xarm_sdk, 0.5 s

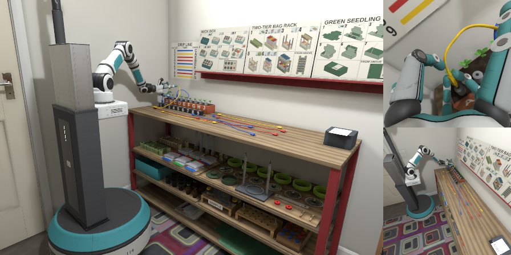R 813 239 915, 96 -26 -13, -15 -5 -99, 22, tips 0 -19 133, 113 -36 129, 11 15 133, -11 15 133, -113 -37 129. Base. Camera -622 -1312 1173, 71 65 -27, 68 -74 2
arm.set_servo_cartesian([812.6, 239.4, 914.8, -97.6, -5.2, -104.3])
arm.set_gripper_position(118)
arm.move_thumb(0.0, -18.7, 132.6)
arm.move_index(112.9, -36.4, 128.6)
arm.move_middle(11.5, 15.3, 132.6)
arm.move_ring(-11.4, 15.4, 132.6)
arm.move_little(-112.9, -36.5, 129.0)
base.move(0.0, 0.0, 0.0)

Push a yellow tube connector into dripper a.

arm.set_servo_cartesian([812.4, 239.0, 908.7, -97.6, -5.1, -104.3])
arm.set_gripper_position(39)
arm.move_thumb(0.0, -18.9, 132.6)
arm.move_index(113.4, -36.5, 128.3)
arm.move_middle(-8.5, 12.1, 122.6)
arm.move_ring(6.4, 13.5, 123.9)
arm.move_little(-113.1, -36.6, 128.8)
base.move(0.0, -0.1, 0.0)
